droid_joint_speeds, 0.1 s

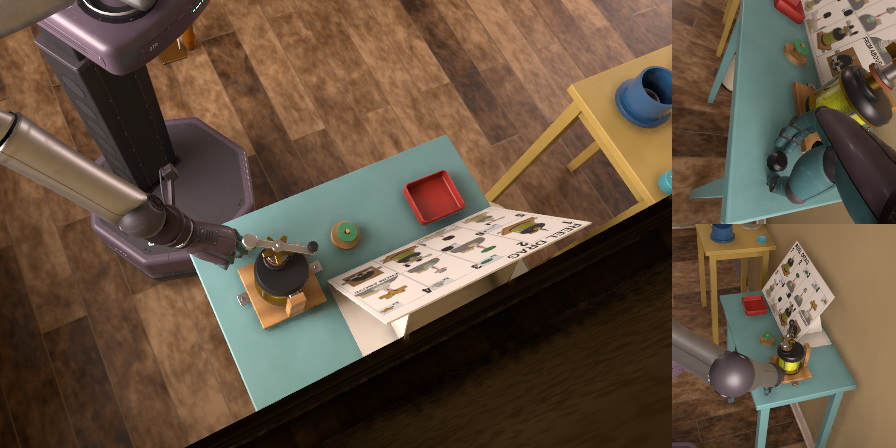R joints 85 82 44 104 -43 11 -63, 407 -201 818, 0 0 -100, 84 54 0, 33, tips 15 23 124, 24 71 126, 6 70 125, -10 40 66, -21 40 59. Torso joints 820. Base. Camera 686 -430 1891, -10 36 -93, 83 55 12

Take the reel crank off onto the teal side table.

[0.21, -0.13, 0.54, -0.01, 0.03, 0.88, -0.39, 0.66, 0.000, 0.000, 0.000, 0.000, 0.000, 0.000, 0.000, 0.000, 0.000, 0.000, 0.000, 0.000, 0.000, 0.000, 0.000, -0.001, 0.000, 0.000, 0.00]
